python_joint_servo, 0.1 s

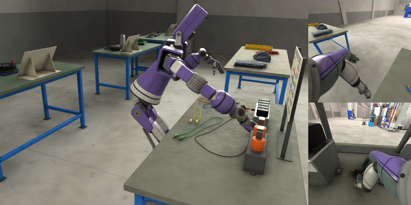R joints 104 63 -112 74 -116 11 -102, 613 -397 -3, 24 43 -87, 87 -50 0, 2, tips 18 34 105, 18 59 107, 6 43 71, -10 40 63. L joints 23 40 36 128 44 -91 54, 438 412 179, 35 -35 -87, -71 -70 0, 96, tips 15 12 123, 21 -106 124, 4 -106 125, -13 -107 122. Torso joints 411. Base. Camera 175 -1906 739, -11 93 -35, 99 13 3
right.servo_j([1.815, 1.092, -1.959, 1.285, -2.031, 0.195, -1.773])
right.gripper.move(0.002)
right.move_thumb(0.018, 0.034, 0.105)
right.move_index(0.018, 0.059, 0.107)
right.move_middle(0.006, 0.043, 0.071)
right.move_ring(-0.010, 0.040, 0.063)
left.servo_j([0.399, 0.703, 0.636, 2.242, 0.768, -1.586, 0.946])
left.gripper.move(0.096)
left.move_thumb(0.015, 0.012, 0.123)
left.move_index(0.021, -0.106, 0.124)
left.move_middle(0.004, -0.106, 0.125)
left.move_ring(-0.013, -0.107, 0.122)
torso.move(0.411)
base.move(0.000, 0.000, 0.000)

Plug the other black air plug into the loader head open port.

right.servo_j([1.852, 1.115, -1.964, 1.320, -2.010, 0.223, -1.795])
right.gripper.move(0.000)
right.move_thumb(0.018, 0.038, 0.103)
right.move_index(0.019, 0.054, 0.104)
right.move_middle(0.006, 0.043, 0.069)
right.move_ring(-0.010, 0.040, 0.060)
